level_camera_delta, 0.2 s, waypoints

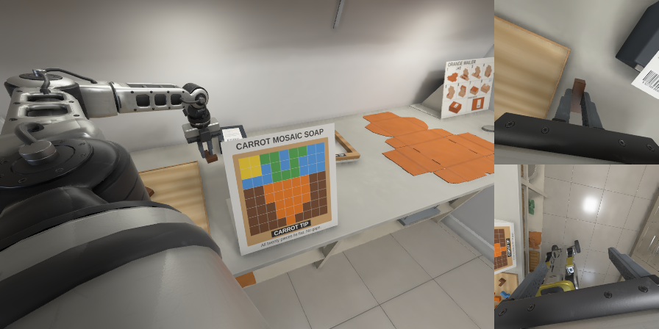R 414 102 -61, 0 100 0, 66 0 -75, 110. L -147 404 510, 1 100 0, 89 -1 46, 18. Base. Head 49 42. Camera 495, 0 67 74, 100 0 0

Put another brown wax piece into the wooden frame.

R501500500500500500500 L501500500500500500482 B542497435 E499500
